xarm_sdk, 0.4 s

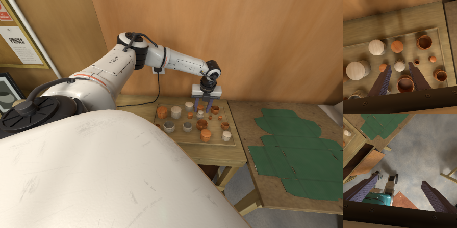R 390 -206 1276, 0 0 -100, 0 -100 0, 128. L 555 440 856, 14 15 -98, 76 -65 1, 50. Base. Head 57 44. Camera 115 69 1357, 39 60 -69, 84 -55 0
right.set_servo_cartesian([389.5, -206.0, 1276.3, -180.0, 0.0, -0.1])
right.set_gripper_position(850)
left.set_servo_cartesian([554.8, 440.2, 856.4, 179.6, -11.8, 49.6])
left.set_gripper_position(334)
base.move(0.0, 0.0, 0.0)
head.move(56.7, 44.0)

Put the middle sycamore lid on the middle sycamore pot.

right.set_servo_cartesian([389.5, -206.1, 1276.3, -180.0, 0.0, -0.1])
left.set_servo_cartesian([561.9, 356.1, 881.5, 179.9, -10.8, 49.5])
